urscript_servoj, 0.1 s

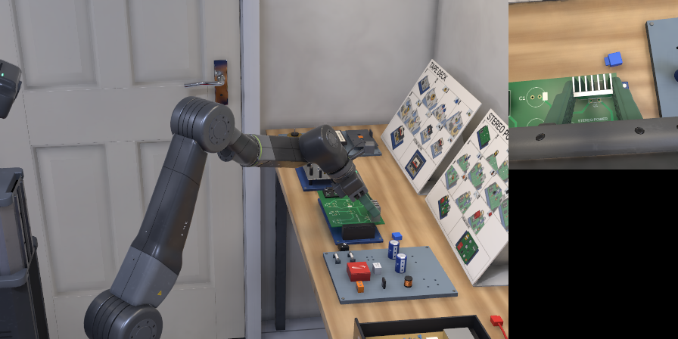R joints -43 41 69 -34 47 -118, 658 364 873, 60 -1 -80, -1 -100 0, 41. Torso joints 249. Base. Camera 201 -1219 1728, 9 90 -42, 99 -11 -1
servoj([-0.7448, 0.7125, 1.1964, -0.5945, 0.8141, -2.0577])
rq_move(160)
set_torso([0.249])
set_base([0.000, 0.000, 0.0000])

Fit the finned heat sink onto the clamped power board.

servoj([-0.7461, 0.7050, 1.2050, -0.6013, 0.8092, -2.0487])
rq_move(134)
